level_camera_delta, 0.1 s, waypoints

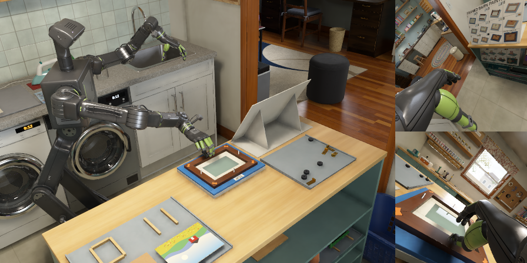R -6 994 1492, 34 84 -42, 53 -54 -66, 26, tips 15 25 124, 24 66 125, 6 67 125, -10 40 66, -21 39 60. L -174 731 2058, 0 100 0, -100 0 -6, 96, tips 15 12 123, 21 -106 124, 4 -106 125, -13 -107 122, -28 -104 102. Base. Camera 1061, -3 50 86, 100 6 0

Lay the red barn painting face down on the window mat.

R495498505501500501499t499500500i500501500m501499500r500500499l500500500 L500500501500500500500 B500500500
